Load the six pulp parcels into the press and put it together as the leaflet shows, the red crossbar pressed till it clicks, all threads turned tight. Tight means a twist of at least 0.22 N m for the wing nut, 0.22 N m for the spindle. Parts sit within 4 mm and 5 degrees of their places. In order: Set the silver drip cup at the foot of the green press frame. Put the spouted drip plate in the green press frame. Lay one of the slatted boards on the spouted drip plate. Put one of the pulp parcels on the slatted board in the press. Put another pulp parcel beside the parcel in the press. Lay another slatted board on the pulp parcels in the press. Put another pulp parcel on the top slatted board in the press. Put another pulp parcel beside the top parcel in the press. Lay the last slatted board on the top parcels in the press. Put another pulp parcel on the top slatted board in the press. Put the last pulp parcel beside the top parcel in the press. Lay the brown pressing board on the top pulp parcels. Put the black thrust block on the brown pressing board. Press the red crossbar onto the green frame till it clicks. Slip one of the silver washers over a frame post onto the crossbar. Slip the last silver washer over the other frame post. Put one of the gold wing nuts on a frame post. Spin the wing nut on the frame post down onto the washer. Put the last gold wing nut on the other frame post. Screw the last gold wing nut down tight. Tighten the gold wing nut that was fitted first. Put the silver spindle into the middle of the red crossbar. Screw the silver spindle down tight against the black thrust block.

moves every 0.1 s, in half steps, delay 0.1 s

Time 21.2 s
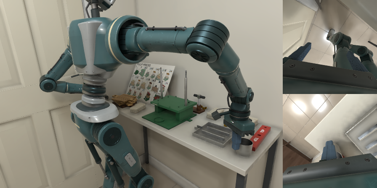C517 R586611407500600500484500599000e541507372 L425635540504599491583492445110e363556507

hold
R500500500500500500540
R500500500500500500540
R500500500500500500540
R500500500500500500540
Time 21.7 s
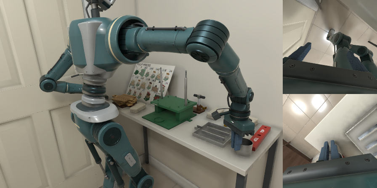C517 R586611407500600500484500599012e541507372 L425635540504599491583492445110e363556507

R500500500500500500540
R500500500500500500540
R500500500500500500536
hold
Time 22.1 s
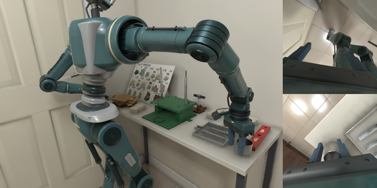C517 R586611407500600500484500599048e541507372 L425635540504599491583492445110e363556507

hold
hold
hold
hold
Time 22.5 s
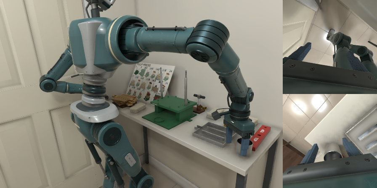C517 R586611407500600500484500599075e541507372 L425635540504599491583492445110e363556507

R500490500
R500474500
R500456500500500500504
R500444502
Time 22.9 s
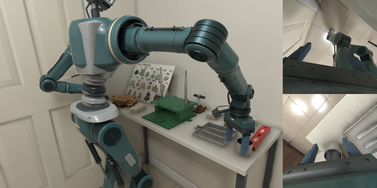C517 R586607407500600500484500599075e540507371 L425635540504599491583492445110e363556507

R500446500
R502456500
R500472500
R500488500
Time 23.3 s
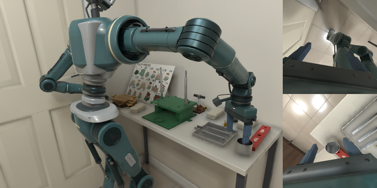C517 R586596407500600500483500599079e534506367 L425635540504599491583492445110e363556507

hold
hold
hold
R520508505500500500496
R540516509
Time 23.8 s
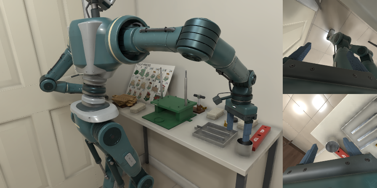C517 R586596407500600500483500599079e534506367 L425635540504599491583492445110e363556507

R544530509
R538540507
R522542505
R508542502
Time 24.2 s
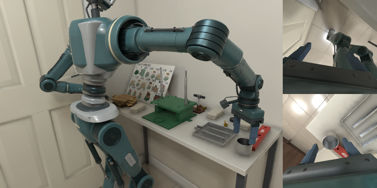C517 R595603409500600500484500599075e544507374 L425635540504599491583492445110e363556507

R500540500
R498534498
R500520500
hold
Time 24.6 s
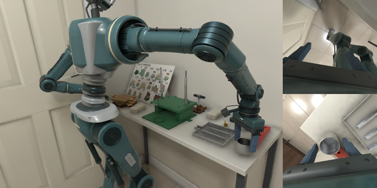C517 R595610409500600500484500599075e547508377 L425635540504599491583492445110e363556507

hold
R500500500500500500497
hold
R500500500500500500497
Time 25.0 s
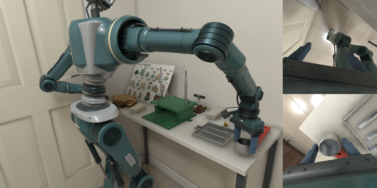C517 R595611409500600500484500599072e547509377 L425635540504599491583492445110e363556507

hold
R500500500500500500497
hold
R500500500500500500497
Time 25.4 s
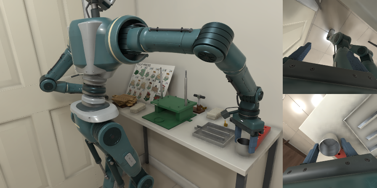C517 R595611409500600500484500599066e547509377 L425635540504599491583492445110e363556507

hold
R500500500500500500497
hold
R500500500500500500497
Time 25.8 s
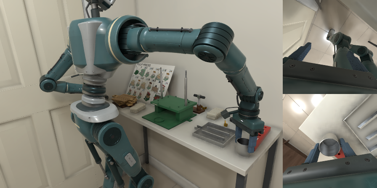C517 R595611409500600500484500599060e547509377 L425635540504599491583492445110e363556507

hold
R500500500500500500497
hold
R500500500500500500497
hold
R500500500500500500497
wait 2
R488476504
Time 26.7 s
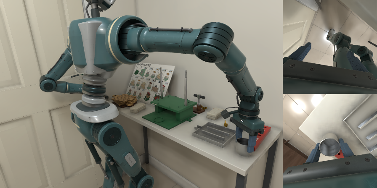C517 R595611409500600500484500599055e547509377 L425635540504599491583492445110e363556507

R472456507500496500500
R443454518500492500500
R417468532500488500500
R409478549500486500500
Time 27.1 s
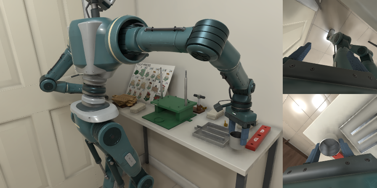C517 R584603413500600500478500598055e539506370 L425635540504599491583492445110e363556507

R412486560500484500500
R418492570500484500500
R422496578502486502500
R428498582502486502500
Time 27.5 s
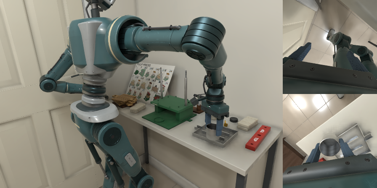C517 R566600428500600500467500594055e539506370 L425635540504599491583492445110e363556507

R430500582500486500500
R430500584500486500500
R430500584500486502500e562514564
R432498586500486502500e566514580
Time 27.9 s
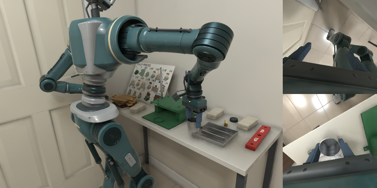C517 R552601444500600500459500591055e547508377 L425635540504599491583492445110e363556507

R432498586500486500500e565516590
R428500584502486500500e559520602
R430500584502486500500e551526609
R430500586500484500500e545530619
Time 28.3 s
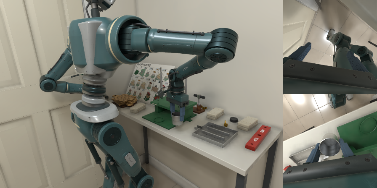C517 R537600462500600500449500586055e560512396 L425635540504599491583492444110e363556507

R432500584500486500500e530534625
R432500584500486500500e520532625
R434500578502486502500e507528616
R446498562502488502500
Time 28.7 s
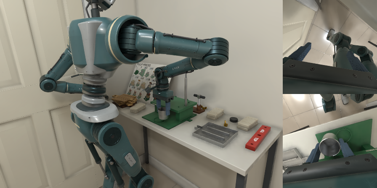C517 R521600482500600500439500579055e568521429 L425635540504599491583492445110e363556507

R461498547500492500500
R479500525
hold
hold
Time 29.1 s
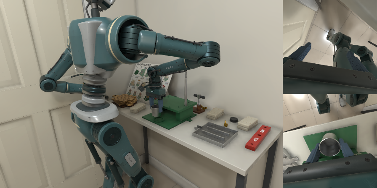C517 R515600488500600499436501577055e567523439 L425635540504599490583492445110e363556507

hold
R510514506
R518526513500498498500
R516530512
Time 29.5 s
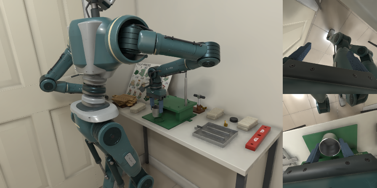C517 R516602489500600500436500577055e567523439 L425635540504599491583492445110e363556507

R510528508
R504526504
R502522500500500500511
hold
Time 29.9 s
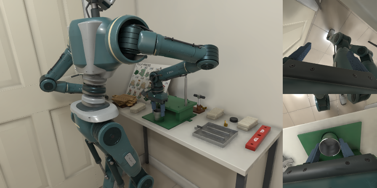C517 R518608491501600500436501577056e566526440 L425635540504599491583492445110e363556507

R500504500
hold
hold
hold
R500472498500502500500
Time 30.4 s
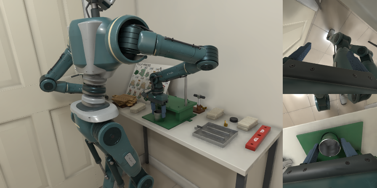C517 R518609491501600500436501577066e565527440 L425635540504599491583492445110e363556507

R504444496500508500514
R520424485500526500500
R539418469500548500500
R555426454500566500500
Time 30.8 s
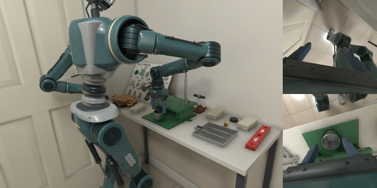C517 R520599489501600500443501582078e567521436 L425635540504599490583492445110e363556507

R566442446500574500500
R574460442500578500500
R580476438498578500500e477470389
R584496438498572500500e471476401
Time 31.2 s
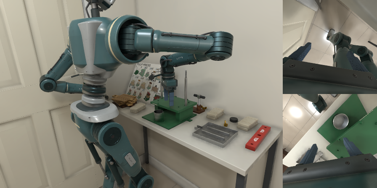C517 R534586478500600500492500600080e567513413 L425635540504599490583492445110e363556507

R588512438500568500500
R588524438500564500500
R588532438500558500500
R586536440500550498500
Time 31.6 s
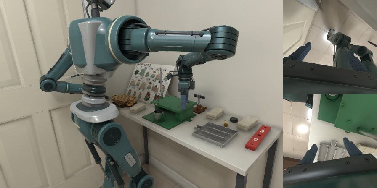C517 R552587465499600500543500590080e559510394 L425635540504599490583492445110e363556507

R584538442500542498500
R582540444500534500500
R576540448500522500500
R561536456498512498500
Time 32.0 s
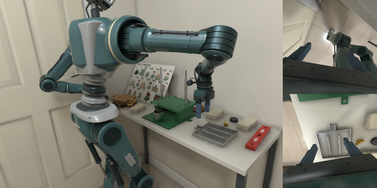C517 R570595452499600500570500571080e554510386 L425635540504599491583492445110e363556507

R543526467
R523514483
R508504494500500500500
hold
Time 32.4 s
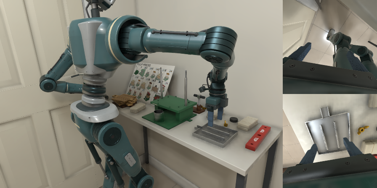C517 R580601445500600500574500567080e553511385 L425635540504599491583492445110e363556507

hold
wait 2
R498500502
hold
hold
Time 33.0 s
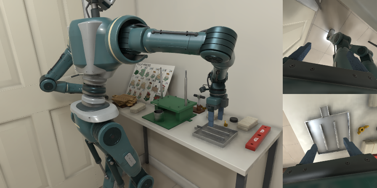C517 R580601445500600500574500567080e554511385 L425635540504599491583492445110e363556507

hold
R500520500500502500496
R502542502
R502552502500502500500
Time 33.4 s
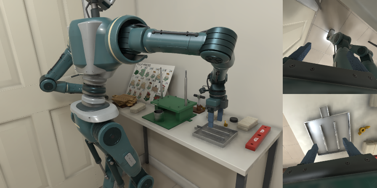C517 R580604445500600500574500567076e554511386 L425635540504599491583492445110e363556507

R500548500e513512522
R500542498e510508516
R502532500e508508514
R500520500
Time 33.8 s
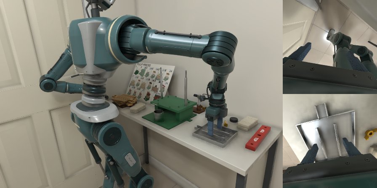C517 R581614445500600500575500566076e557514390 L425635540504599491583492445110e363556507

hold
hold
R500500500500502500460
R500500500500502500460
R500500500500500500460
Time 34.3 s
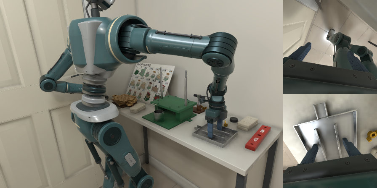C517 R581616445500600500575500566076e557515392 L425635540504599491583492444110e363556507

R500500500500500500460
R500500500500500500460
R500500500500500500490
R500500500500500500490
R500500500500500500490
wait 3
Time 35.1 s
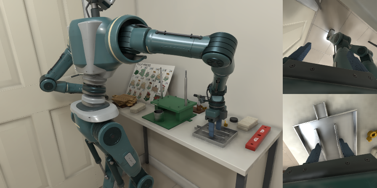C517 R581616445500600500575500566056e557515392 L425635540504599491583492445110e363556507

hold
R500472502500498500500
R498440504500492500500
R498412512502482500500
R495396518500472500500
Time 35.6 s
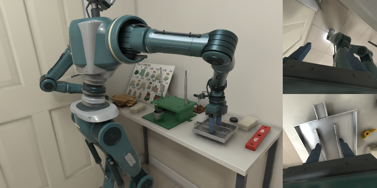C517 R580608446500600500572500569056e556513389 L425635540504599491583492445110e363556507

R495388524500464500500
R495388524500462500500
R495388524500462500500
R495388524500462502500
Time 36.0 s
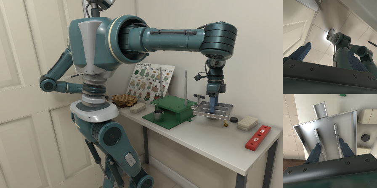C517 R579584451500600500552500586056e553508384 L425635540504599491583492445110e363556507

R495390526500462502500
R495390526500462500500
R491392530500462500500
R485398538500462500500e519474527 Le500502500
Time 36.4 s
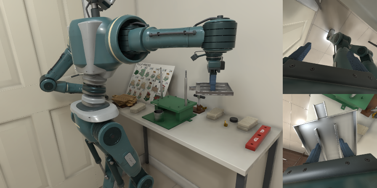C517 R577557457500600500522500598056e554504385 L425635540504599491583492444110e363556507

R472410555500458500500
R458426569500458500500
R448448581500458500500
R441462588500460500500
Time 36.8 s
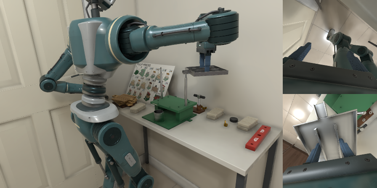C517 R571542468500600500494500600056e559499393 L425635540504599490583492445110e363556507

R439470592500462502500e533472589
R439472590500464502500e527474591
R437474590502462500500e519472597
R437476590502462500500
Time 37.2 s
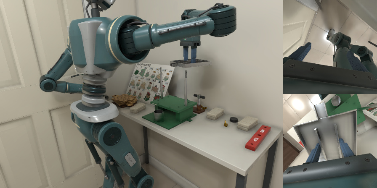C517 R557536488500600500466500594056e566494412 L425635540504599491583492444110e363556507

R439486590500462500500
R442502586500464500500
R454544565502472500500
R473582539502482500500
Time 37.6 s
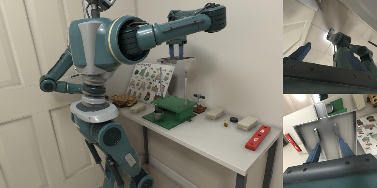C517 R544537508500600500440500580056e568491438 L425635540504599490583492445110e363557507

R488604516e506544516
R498610504e504544506
R500612498500500500500
R500614496500498500500
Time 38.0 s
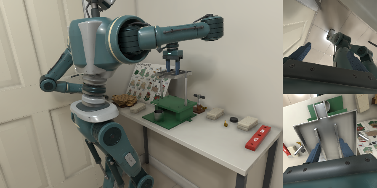C517 R542558510500600500437500578056e569498440 L425635540504599491583492444110e363556507

R500608498
R498604498
R498584498
R500560498
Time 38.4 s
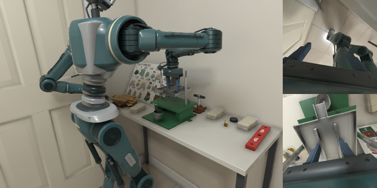C517 R542583510500600500436500577056e568513442 L425635540504599490583492445110e363556507

R500530498
R500510498
R500498500
R500496500500498500500
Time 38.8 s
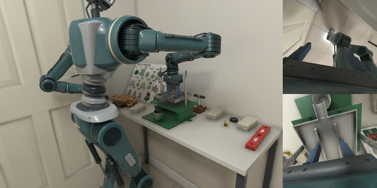C517 R542587510500600500437500577056e568515442 L425635540504599490583492445110e363556507

hold
R500498500
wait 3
R502498498
hold
